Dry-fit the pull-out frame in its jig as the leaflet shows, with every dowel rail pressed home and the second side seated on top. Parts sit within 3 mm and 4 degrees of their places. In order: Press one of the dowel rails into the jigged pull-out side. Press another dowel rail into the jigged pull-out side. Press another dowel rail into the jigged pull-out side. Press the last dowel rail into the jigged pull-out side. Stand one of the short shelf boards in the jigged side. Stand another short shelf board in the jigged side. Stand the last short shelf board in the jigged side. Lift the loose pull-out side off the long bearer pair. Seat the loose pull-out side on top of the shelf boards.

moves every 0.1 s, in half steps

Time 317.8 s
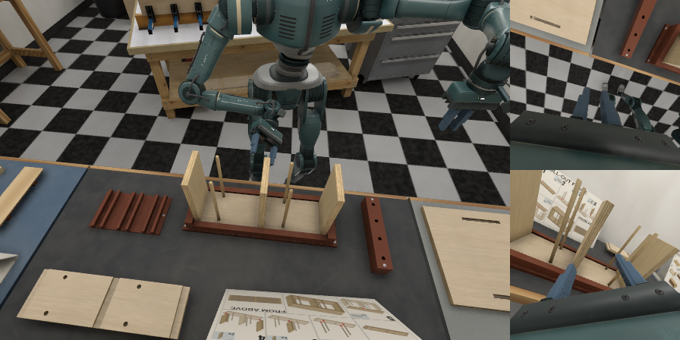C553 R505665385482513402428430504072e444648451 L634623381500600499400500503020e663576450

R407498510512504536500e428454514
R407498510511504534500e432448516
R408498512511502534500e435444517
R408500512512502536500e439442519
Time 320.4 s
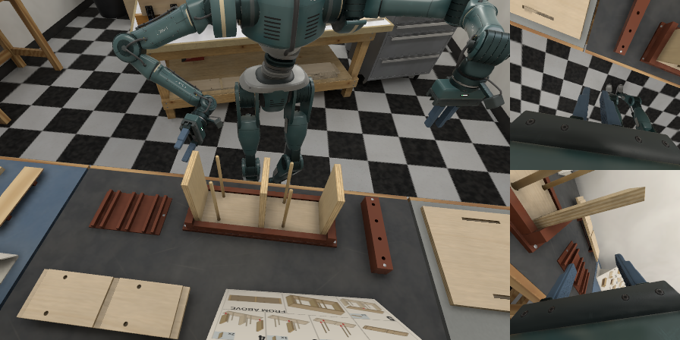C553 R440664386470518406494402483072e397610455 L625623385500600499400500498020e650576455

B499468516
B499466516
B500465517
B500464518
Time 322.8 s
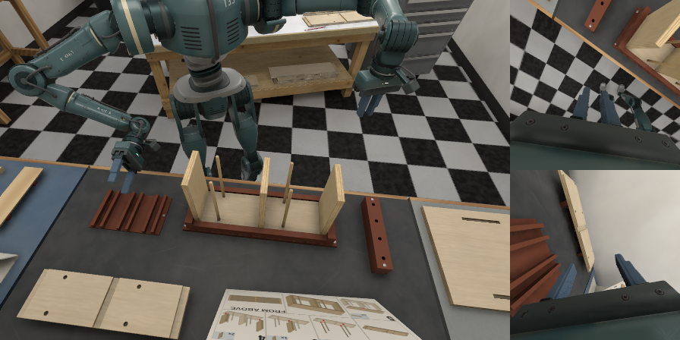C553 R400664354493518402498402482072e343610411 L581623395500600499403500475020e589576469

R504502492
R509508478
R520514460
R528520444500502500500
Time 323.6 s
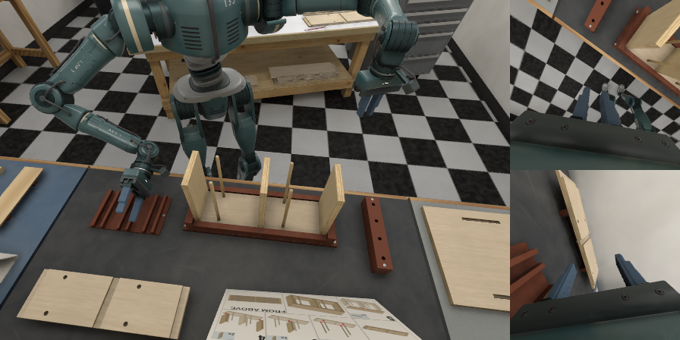C553 R411672331490517402498402483072e354624405 L581623395500600499403500475020e589576469

R531530419502502499500e552530466
R523530425
R512528430
R503528438500500500500
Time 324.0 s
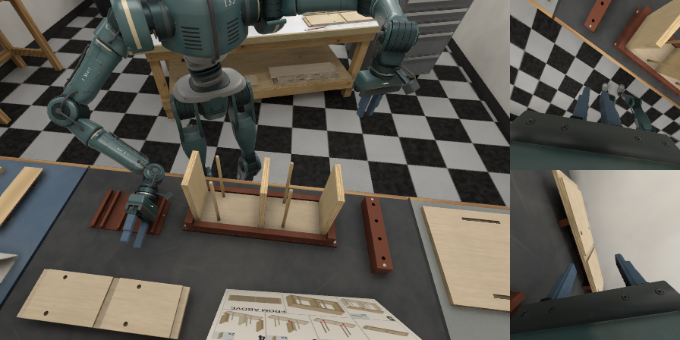C553 R416678314489518402497402482072e365630399 L581623395500600499403500475020e589576469

R498526448
R496520458
R495514471
R498508484
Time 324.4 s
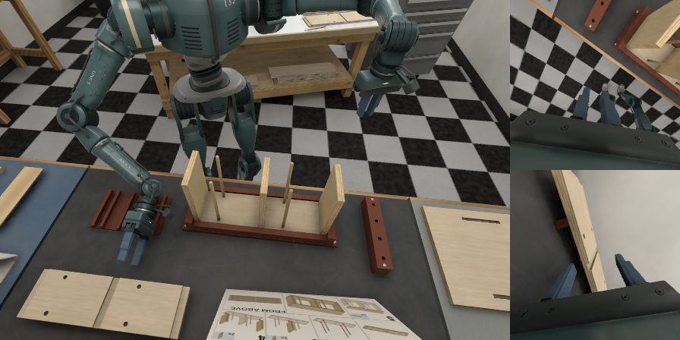C553 R415683305489518402497402482072e371632396 L581623395500600499403500475020e589576469

R500504493
hold
hold
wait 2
R498502494
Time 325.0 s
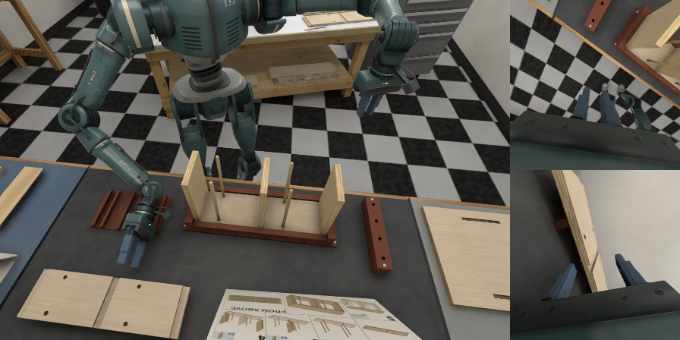C553 R415684304489518402497402482072e371633396 L581623395500600499403500475020e589576469

R498504487
R498504474
R497508460
R496510448
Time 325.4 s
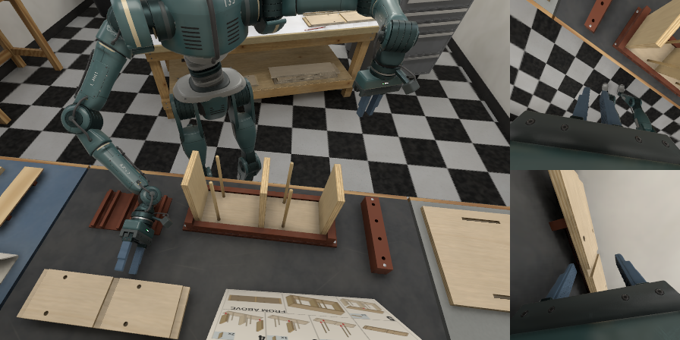C553 R414685298489518402497402482072e375633394 L581623395500600499403500475020e589576469

R495512444
R494510446
R496508452
R497506462
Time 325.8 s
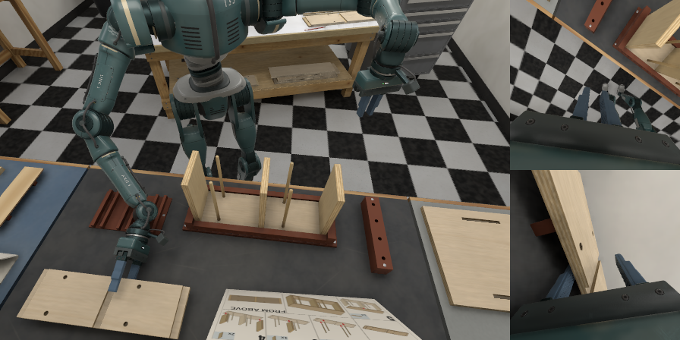C553 R413687286489518402496402482072e384635391 L581623395500600499403500475020e589576469

R497506472
R498504481
R499502488
hold
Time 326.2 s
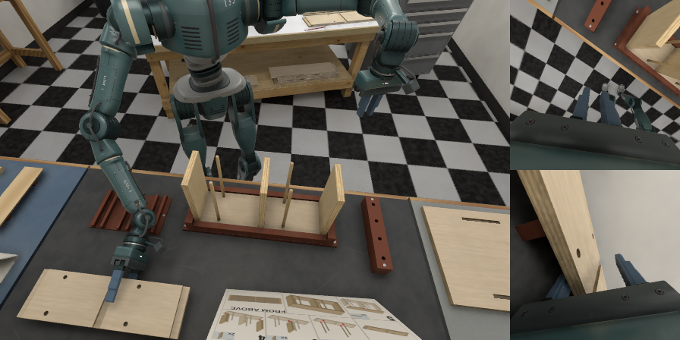C553 R413689282489518402496402482072e388635389 L581623395500600499403500475020e589576469

hold
R500500500500500500460
R500500500500500500460
R500500500500500500460
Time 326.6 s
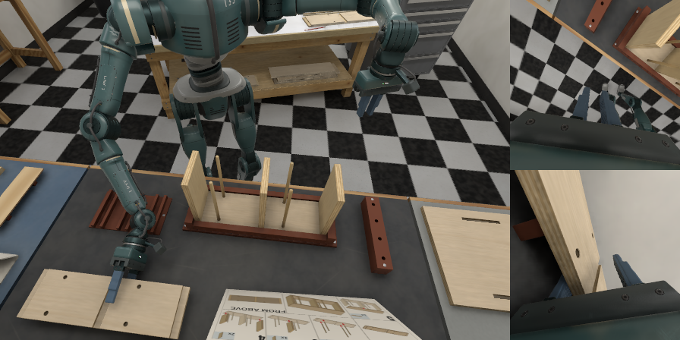C553 R413689282489518402496402482060e388635389 L581623395500600499403500475020e589576469

R500500500500500500460
R500498500500500500460
R499498498500500500460
R499498498500500500467
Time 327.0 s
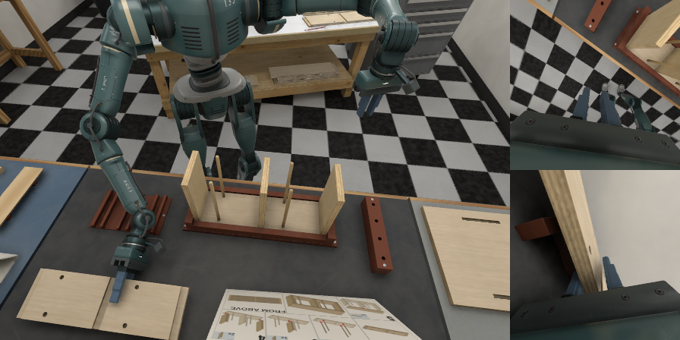C553 R413689282489519402496402482025e389635389 L581623395500600499403500475020e589576469

hold
hold
hold
hold
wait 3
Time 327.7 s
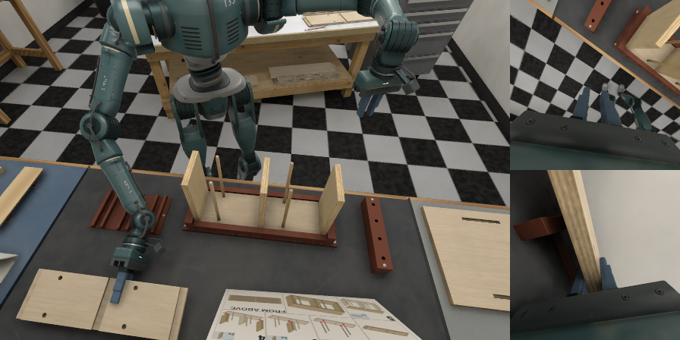C553 R413689282489519402496402481018e389635389 L581623395500600499403500475020e589576469

R500494500
hold
hold
hold
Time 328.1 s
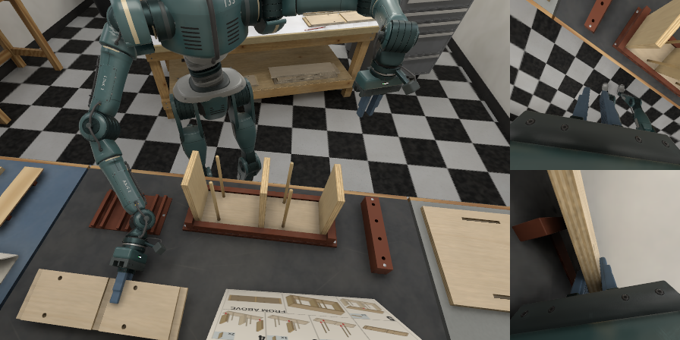C553 R413689282489519402496402481018e388635389 L581623395500600499403500475020e589576469

R501490504
R500480507
R500464510e466480498
R501450514500498500500
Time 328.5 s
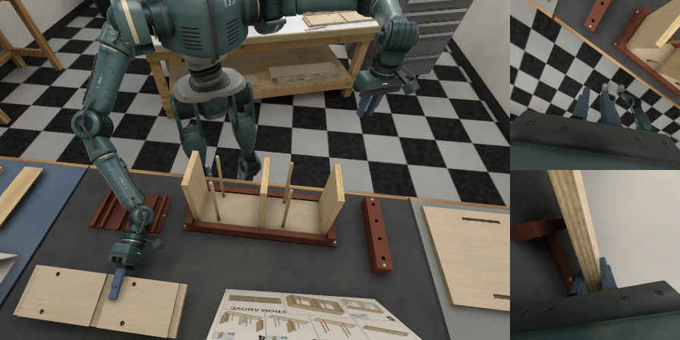C553 R413683283489519402496402481018e384633389 L581623395500600499403500475020e589576469

R503432523505494496500
R503422533508490494500 L498498501500500500525
R500416540512484489500 L496496501501498502500
R501414544515480484500 L493494500503494508500
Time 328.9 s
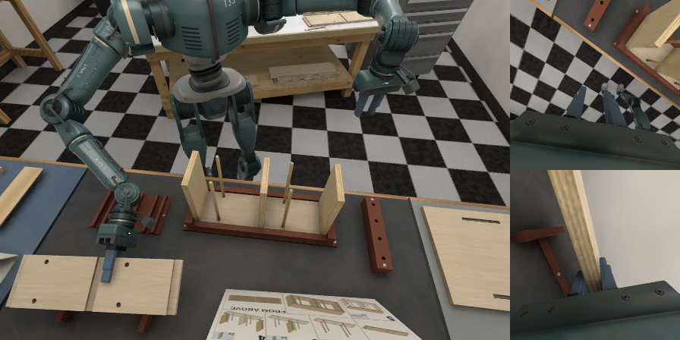C553 R413666291500528404490404472018e367623391 L580623394498600500404499474037e589575469

R502410549517478482500 L486490501507488512500
R504408552518476484500 L476486501509484518500
R503408553519476483500 L469482499510482523500
R504408555518476481500 L466478498512480526500
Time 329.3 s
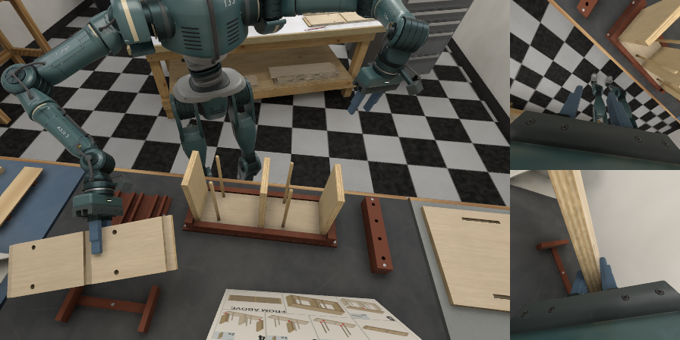C553 R414647302522540411483412456018e350605398 L574619394483598506409487462045e588575466

R506410554518476481500 L463476498515478526500
R507410552519476483500 L463476498515478526500
R509414551518478484500 L468478497512478526500
R514416548517480482500 L468480497511478524500
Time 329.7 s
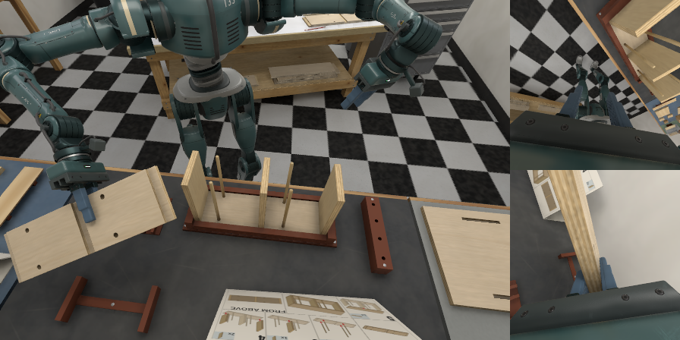C553 R416628313542548423480422440018e341591408 L567614393462592511421474445045e586575462

R522416549517478482500 L468478497514480525500
R532414551517476482500 L466476495514480525500
R540412555517476479500 L465476497512478526500
R544410557517476479500 L465476497513476528500
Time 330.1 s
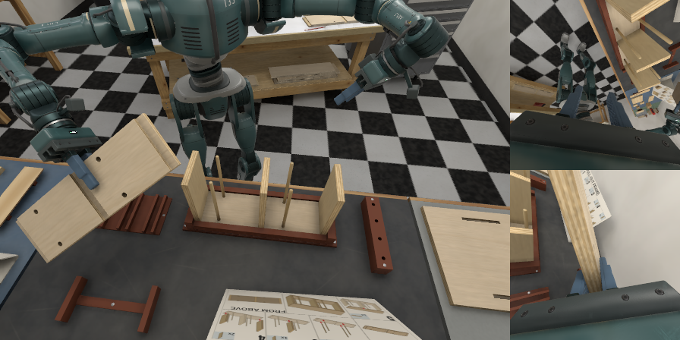C553 R423610325561551440481435426018e338586414 L559609392443581512437466430045e586577460

R545410556518476481500 L466474495513476528500
R546410553518476481500 L465474494513478528500
R546410553519476478500 L467474493513478528500e502502506
R544410555519478478500 L467472493513476528500
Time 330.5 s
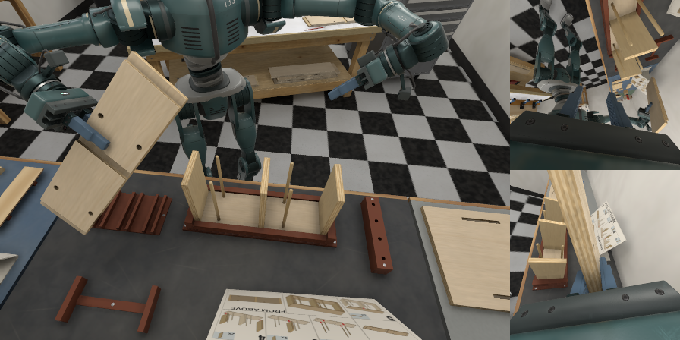C553 R432592337578549460487450414018e339586412 L551603391426566508458463417045e586578460

R542410556520478480500 L465472494513476528500
R544410557520478480500 L466474495513478528500
R547412555519478478500e522498466 L468472494513478528500
R550416552519478478500e522494463 L468472491513478528500e504502509
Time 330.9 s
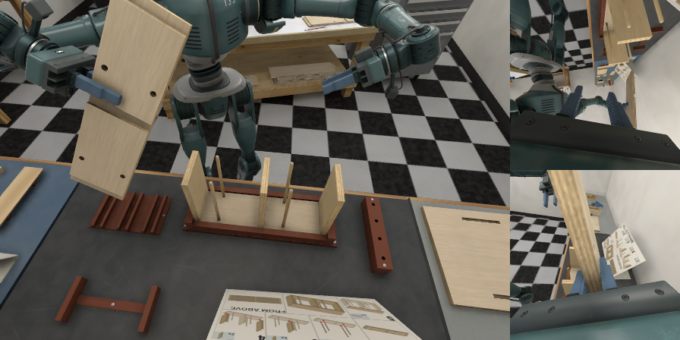C553 R442574350589541482497466406018e342586406 L544597389413549500481466408045e587580463

R560432550519476478500 L468472491512478526500e507512520
R571450544517476479500 L468472491512476526500
R586470537518478481500 L468472491513476528500
R597484535521478481500 L471474492513478528500
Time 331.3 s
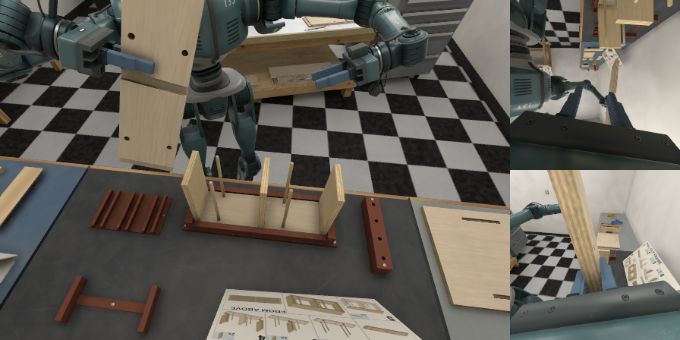C553 R459565359596528504510480403018e350586395 L537591387406531488504474403045e589583467

R603492533521478481500 L471472492513478528500
R603494530520480480500 L470472490513478528500
R601494531518480481500e570522447 L470472490513478528500
R600494532518478481500e581526448 L473474491513478528500
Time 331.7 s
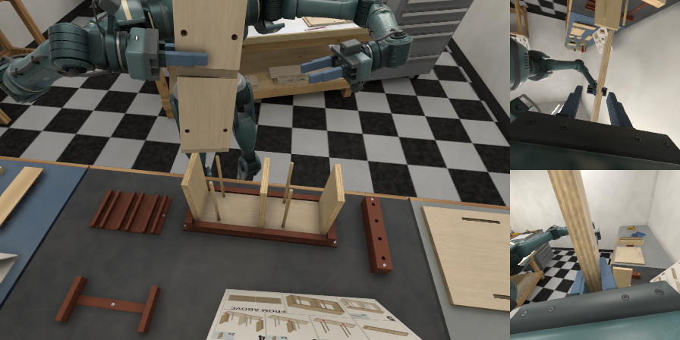C553 R481564366596512523524493403018e365591382 L530585384404512474524487404045e590585472

R593494530518480481500e582526455 L476476491514478525500
R582494525516482485500 L478478491511480522500
R559494518512488489500 L484482495508486517500
R536496511507492492500 L489488498504492509500
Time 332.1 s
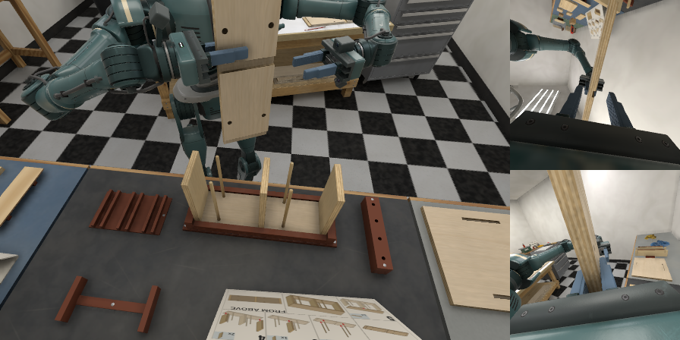C553 R497563371593499536536500407018e382597374 L526581383407501463537499407045e591587476

R516498505505496496500 L494494499501496504500
hold
hold
R500496500500500497500 L498500501500500500500
hold
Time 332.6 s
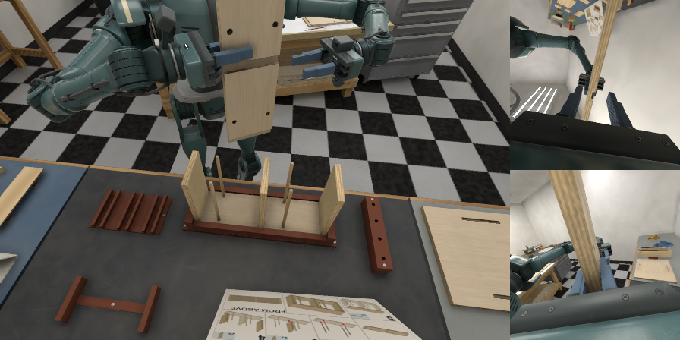C553 R499563371593498537537501407018e384598374 L526580383408500462538500408045e591587477

hold
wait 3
R498500501
hold
hold
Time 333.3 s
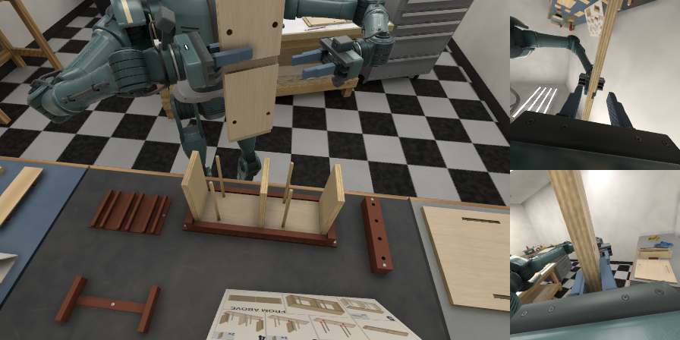C553 R498563371593498537537501407018e384598374 L526580383408500462538500408045e591587477

L493498498
L484498495
L467500490
L452500484
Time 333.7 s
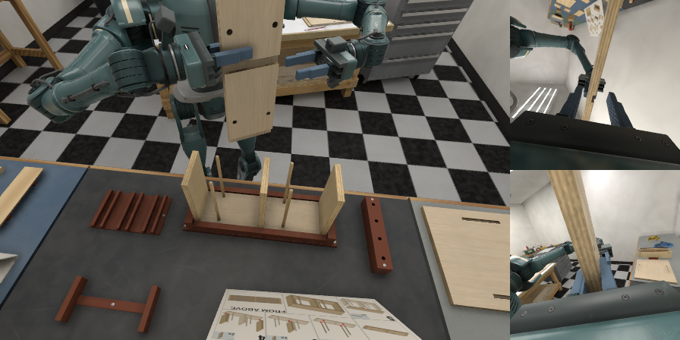C553 R499563371593498537537501407018e384598374 L522580381408500462538500408045e591587475

L441500479e493496465
L435500477500498500500e489496458
L439500479e488498461
L445500481e488496464
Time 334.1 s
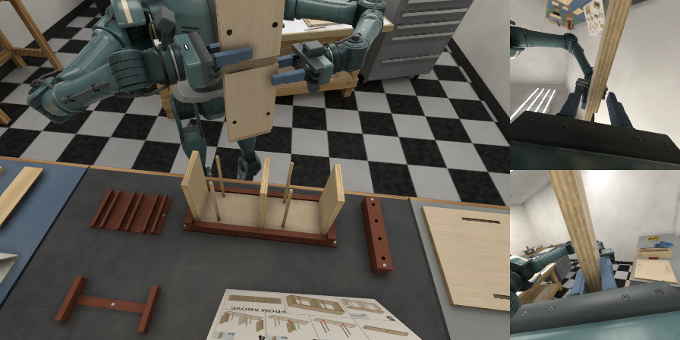C553 R498563371593498537537501407018e384598374 L507580375408500461539500408045e589587466

L458498484498500501500e489496468
L469498489
L481500492
L488500497
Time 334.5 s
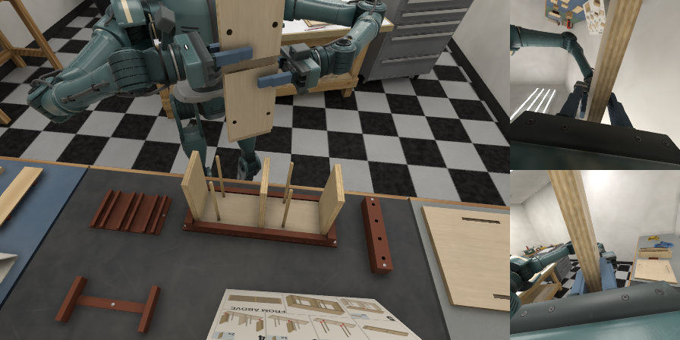C553 R498563371593498537537501407018e384598374 L501580373408499461539500408045e587586461

L494500499
hold
hold
L500500500500500500460
L500500500500500500460
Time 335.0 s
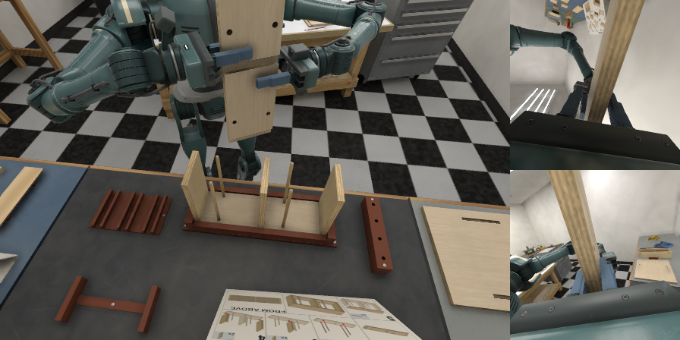C553 R499563371593498537537501407018e384598374 L501580373408499461539500408044e587586460

L500500500500500500460
L501500502500500500465
hold
hold
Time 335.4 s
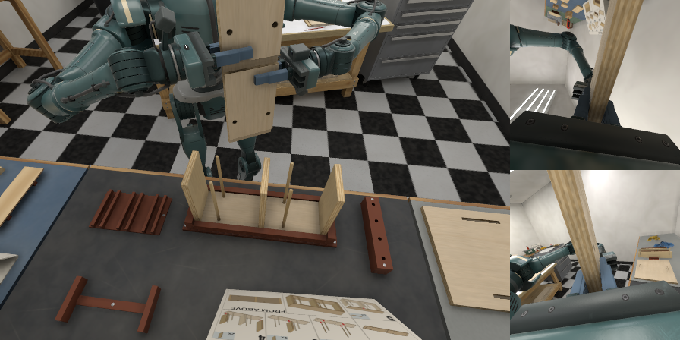C553 R499563371593497537537501407018e384598374 L501580373408499461539500408018e587586460

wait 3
R500498500
hold
hold
R500500500500500500522
hold
hold
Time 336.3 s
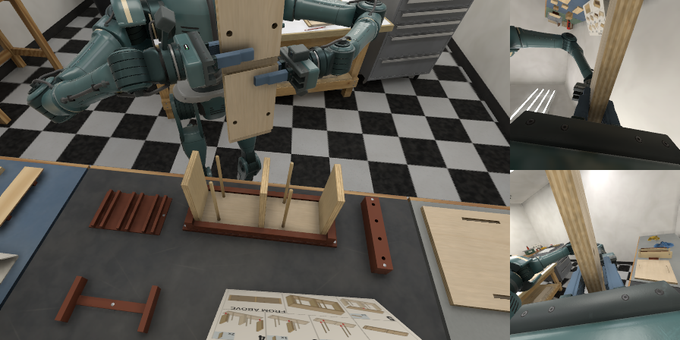C553 R499563371593497537537501407036e384598374 L501581373408500461539500408018e587586460

L500494500
hold
hold
R494500499500500500540
R484500495
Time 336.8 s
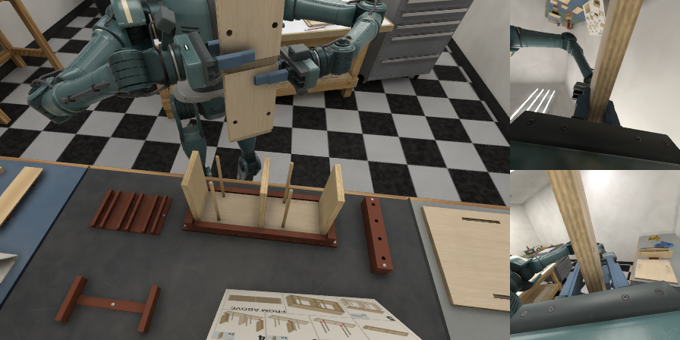C553 R498563371593497537537501407046e384598374 L501580373408500461539500408018e587586460

R466500488e482516509
R444500480e474526515
R425502471e463524521 L499498498501498502500
R411502465e458524524 L499500498504496505500
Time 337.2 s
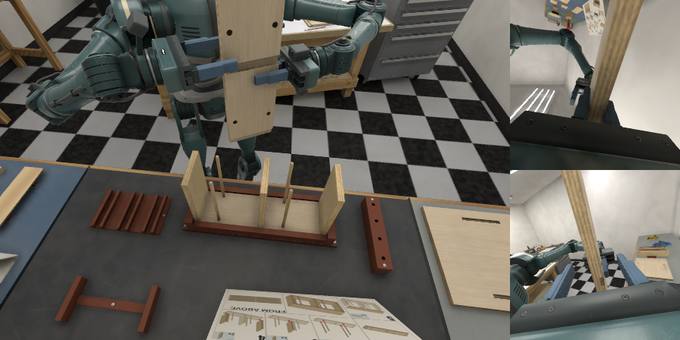C553 R489563367593497537537501407078e378603377 L501580373408500461539500408018e587586460

R404502463e464528525 L498504497506494511500
R401500462e465520524 L500506493511490517500
R404502463e470518523 L499508488516488521500
R406506466500502503500e473514521 L498510487518486524500
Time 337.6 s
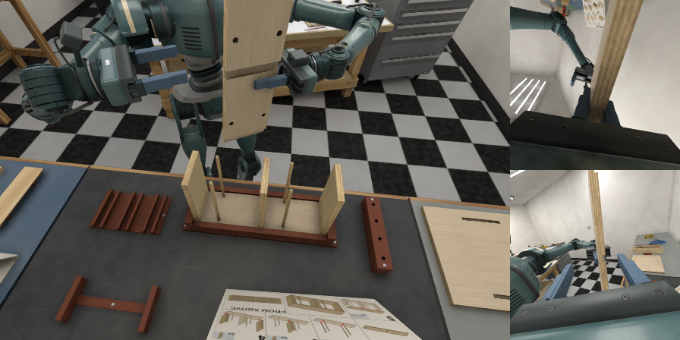C553 R465564358593497536536501407080e370607382 L501582371412493454545513412018e587590461

R414514473499504508500e465502524 L498512487519484528500
R424526483499506516500e455490529 L500514487519482528500
R437536493501510522500e448480534 L500514487519482525500
R446546501501514527500e443474541 L500512487519484525500
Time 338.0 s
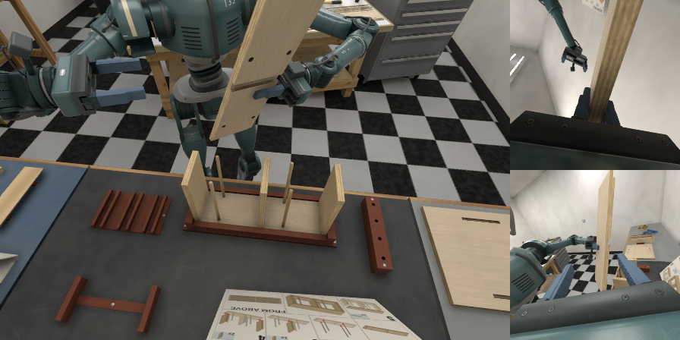C553 R448570354595508531531505405080e360606389 L501586367421484440551536422018e586600462

R449552506499514531500 L499512486518484527500
R450556508498514534500 L499514486518484527500
R456556508498516534500 L499514486519484525500
R462556509500516533500 L499514488519484525500
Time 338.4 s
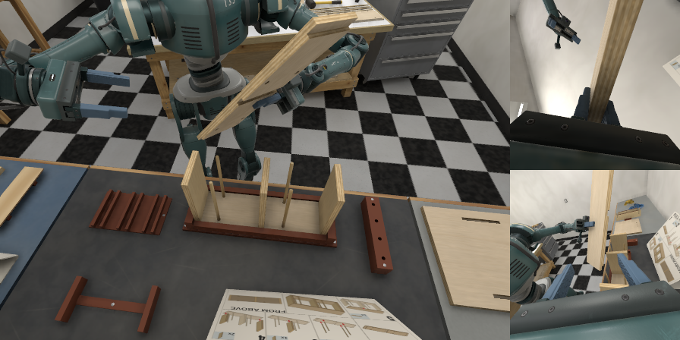C553 R438582355593531520518510402080e348599399 L501589364434479428551558436018e582614462

R470556510500514533500 L499516488518484527500
R480558510498514534500 L502516486518484527500
R486558511498516534500 L502520486518484527500
R490556513498516534500 L500526487519482525500
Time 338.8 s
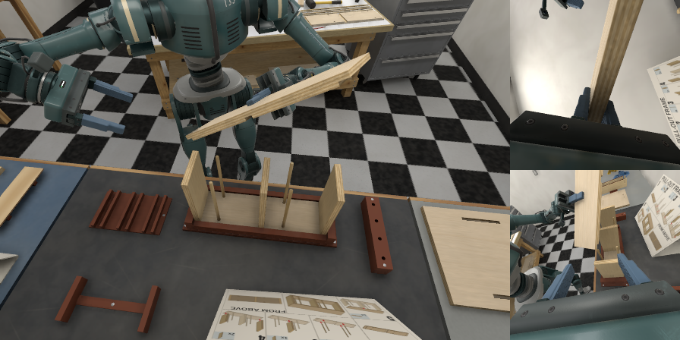C553 R433593357585551511505512401080e342592406 L501593361447478418545575451018e572631463

R488556514498514534500 L500534487519482525500
R487556512498514534500 L500542487517484525500
R488556511498514534500 L500550487517484525500
R490554513498514534500 L500552487519484525500
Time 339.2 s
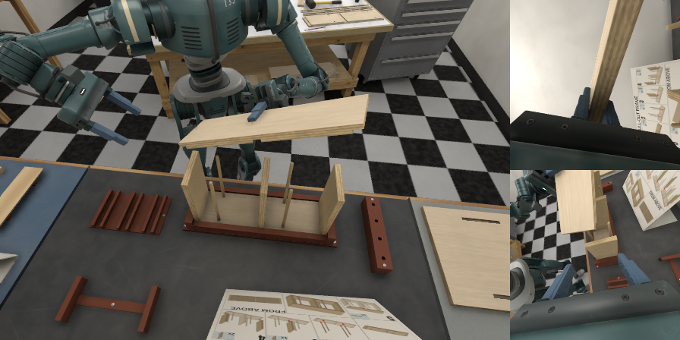C553 R431607360567574500490510401080e341590408 L502604358465483408532590471018e557647465

R488554514498514534500 L500552487519484525500
R487554512498514534500 L499552488518484527500
R487550512497514532500 L499552488518484527500
R488544511498512527500 L500552490518484524500e415534517
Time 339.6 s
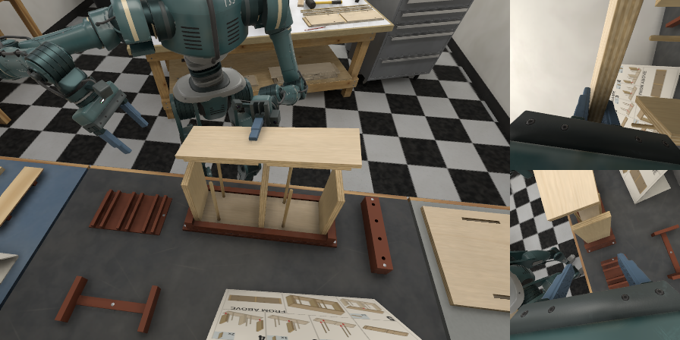C553 R428619363546589493477504403080e343593406 L502617355480492402514598489018e539658469

R492532509499510521500 L501552492516486521500
R495520506499506516500 L498552494513488518500
R498512504 L499548496508492511500
R498504504500500503500 L499540498
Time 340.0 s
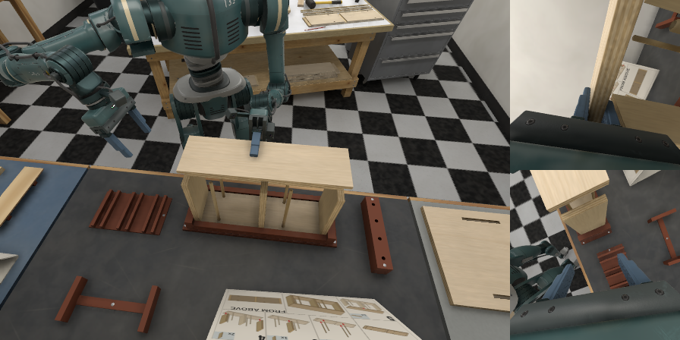C553 R427625364535593491472501404080e344595404 L502629354490501401500600501018e525662473

R498500501 L500530500500500500500
L500518500
R500500500 L500508500
hold
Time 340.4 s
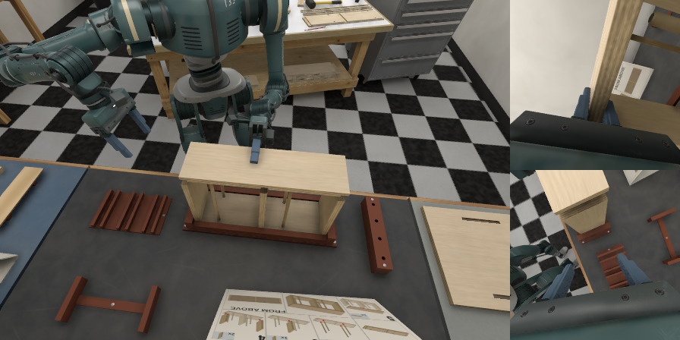C553 R427625364535593490472501404080e344595404 L502634353490502401500600502018e524663475

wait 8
L498496501
hold
hold
hold
hold
L498500501
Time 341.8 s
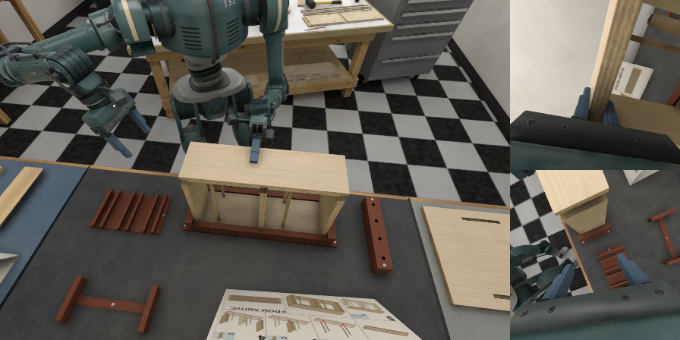C553 R427625364535593490472501404080e344595404 L502634354490502401500600502018e524663475

L498502501497500500500
L498504501
L500504500
L498504501
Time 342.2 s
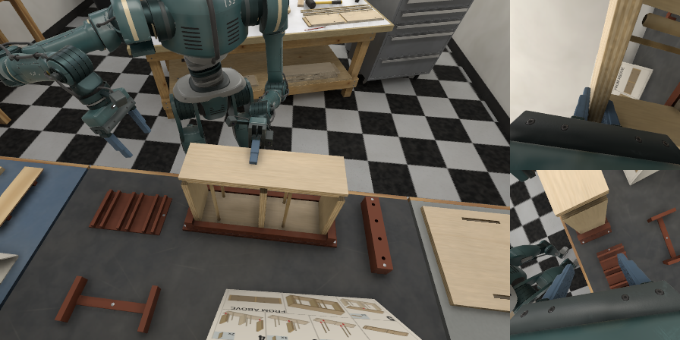C553 R427625364535593490472501404080e344595404 L501635354490501401500600501018e523663476

L498504501
L500504500
L500502500
hold
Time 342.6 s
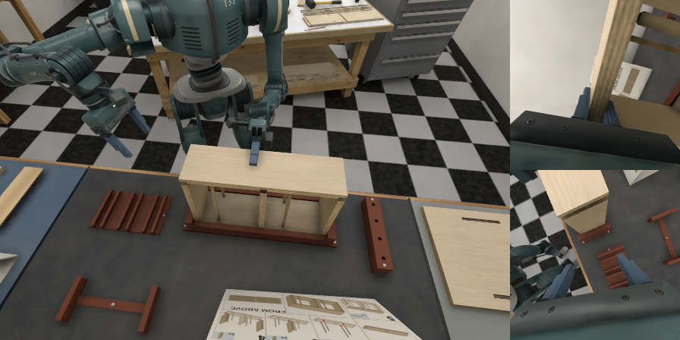C553 R427625364535593490472501404080e344595404 L501636354490501401500600501018e523663477

hold
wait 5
L500498500496500498500
L500500500
L501502502
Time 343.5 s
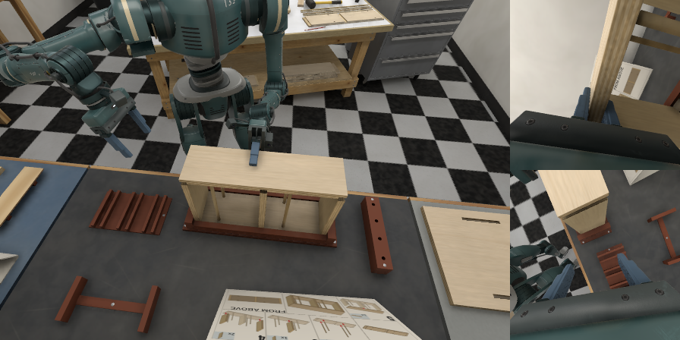C553 R427625364535593490472501404080e344595404 L501637354490500401500600500018e523663477

L501502502
L500504500
L500508500
L498508501
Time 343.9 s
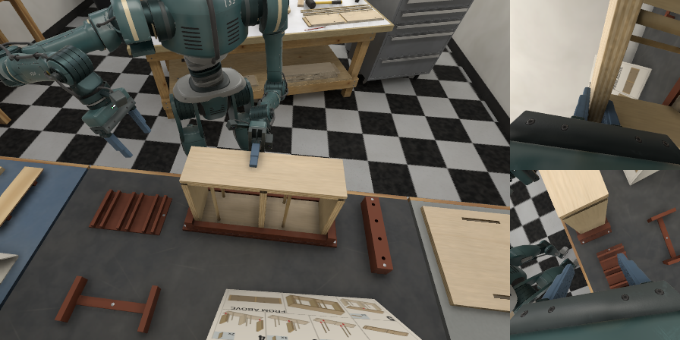C553 R427625364535593490472501404080e344595404 L501638354490500401500600500018e523663478

L498508501
L500506500
L500506500
L500504500
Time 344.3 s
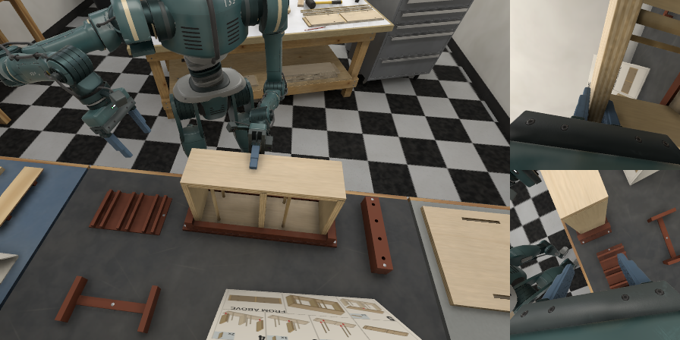C553 R427625364535593490472501404080e344595404 L501640354490500401500600500018e522663478

L500506500
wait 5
L500504500
L500500500499500498522
hold
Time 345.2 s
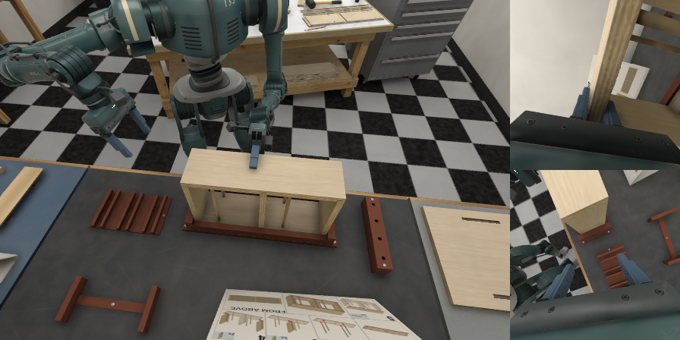C553 R427625364535593490472501404080e344595404 L501640354490500401500600500025e523663478

hold
hold
hold
hold
L500500503
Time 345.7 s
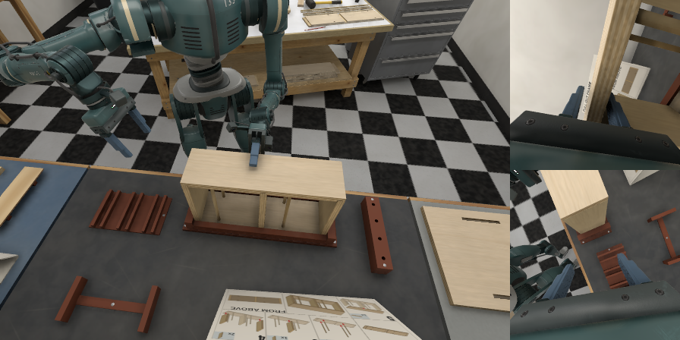C553 R427625364535593490472501404080e344595404 L501640354490500401501600499040e522663478

L500500507
L502500516
L503500530
L507500545
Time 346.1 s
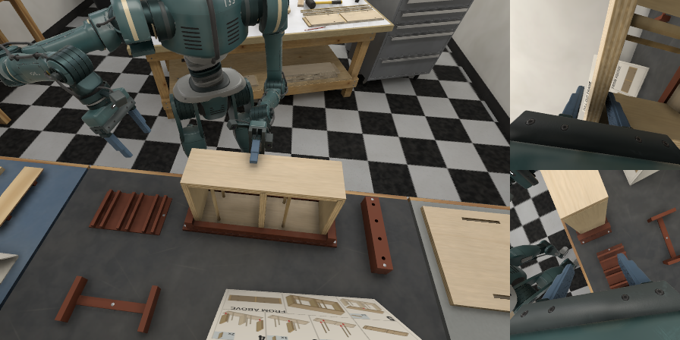C553 R427625364535593490472501404080e344595404 L502640357490500401501600499040e523664482

L508500557
L511498564
L522492559
L535484549
